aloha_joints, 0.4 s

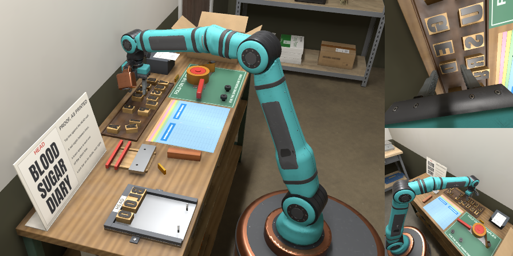R joints 42 21 84 0 75 -108, 656 -533 53, 0 0 -100, -92 40 0, 55. Camera 662 1046 942, -13 -81 -57, -99 14 2
[0.730, 0.363, 1.470, -0.001, 1.303, -1.889, 0.50]

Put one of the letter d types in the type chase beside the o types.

[0.729, 0.369, 1.496, -0.001, 1.271, -1.888, 0.50]
